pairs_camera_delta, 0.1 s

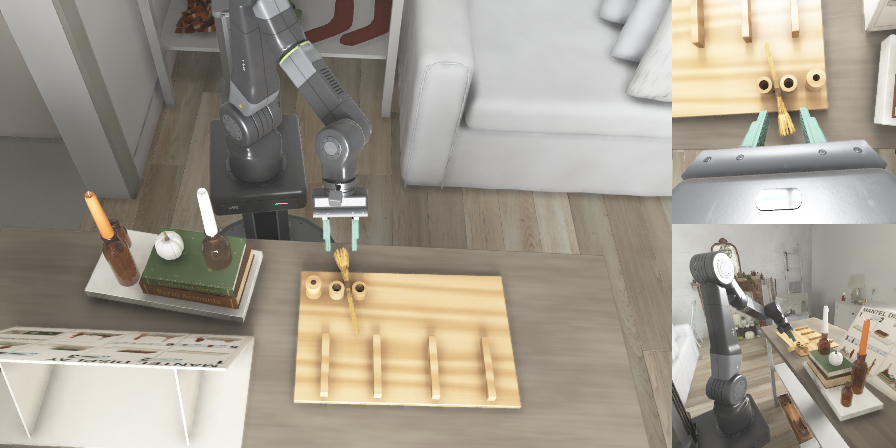R 11 42 1326, 2 90 44, -100 2 2, 44. Base. Camera 1204, 2 -58 -81

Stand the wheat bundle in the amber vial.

position x=+6 y=+12 z=+12 rotation rx=+0.0 ry=-6.3 rz=-4.8
